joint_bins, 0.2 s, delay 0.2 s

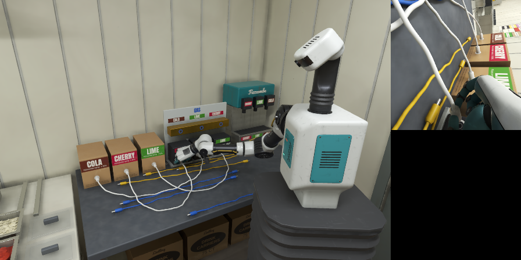R joints 3 45 85 35 -36 -42, 496 -570 50, 32 -57 -76, 87 50 -1, 4, tips 19 33 107, 20 59 108, 7 45 63, -10 42 56, -22 42 51. Torso joints 390. Base. Camera 334 744 753, 5 -94 -35, -100 -5 0

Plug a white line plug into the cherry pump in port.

128 129 129 128 128 129 0 128 128 128 128 128 128 128 128 128 128 128 128 128 128 128 128 128 128 128
